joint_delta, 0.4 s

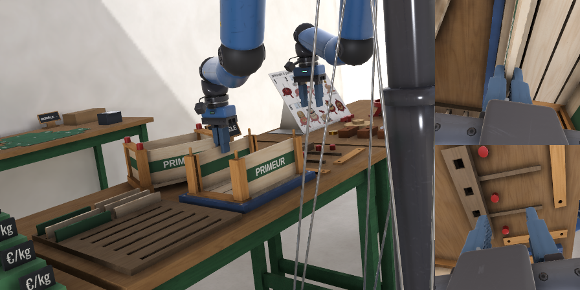R joints 33 8 97 0 -106 55, 418 -438 169, 0 0 -100, -100 -2 0, 46. L joints -34 20 70 0 -89 -55, 474 -48 104, 0 0 -100, -100 -2 0, 9. Torso joints 845. Base. Camera -489 939 383, 69 -70 -19, -72 -68 -13

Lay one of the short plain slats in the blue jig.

R500500501500500500500 L500499504500496500526 B500500500
